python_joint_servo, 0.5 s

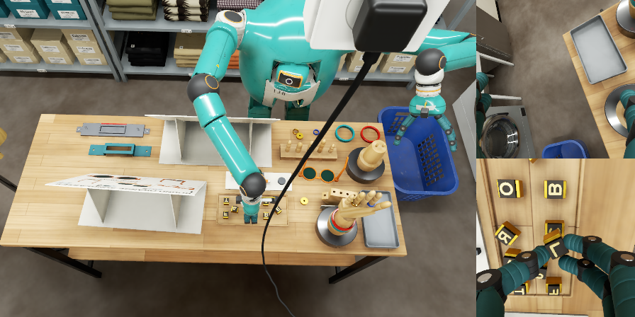R joints 112 40 -112 62 122 -69 32, 595 -158 940, 0 0 -100, 100 5 0, 9, tips 0 -14 145, 12 15 147, -12 10 145. L joints 68 92 -23 127 -102 96 -68, 453 346 1170, 63 17 -76, -34 -82 -46, 126, tips 0 75 145, 12 -74 147, -12 -74 147. Torso joints 473. Base. Camera 961 -209 2066, -45 1 -89, -1 100 1
right.servo_j([1.948, 0.700, -1.959, 1.082, 2.129, -1.211, 0.553])
right.gripper.move(0.009)
right.move_thumb(0.000, -0.014, 0.145)
right.move_index(0.012, 0.015, 0.147)
right.move_middle(-0.012, 0.010, 0.145)
left.servo_j([1.195, 1.602, -0.397, 2.225, -1.780, 1.667, -1.188])
left.gripper.move(0.126)
left.move_thumb(0.000, 0.075, 0.145)
left.move_index(0.012, -0.074, 0.147)
left.move_middle(-0.012, -0.074, 0.147)
torso.move(0.473)
base.move(0.000, 0.000, 0.000)

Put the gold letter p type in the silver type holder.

right.servo_j([1.967, 0.603, -1.852, 1.200, 2.044, -1.219, -0.089])
right.gripper.move(0.000)
right.move_thumb(0.000, -0.010, 0.144)
right.move_index(0.012, 0.009, 0.145)
right.move_middle(-0.012, 0.009, 0.145)
left.servo_j([1.196, 1.602, -0.396, 2.225, -1.780, 1.667, -1.188])
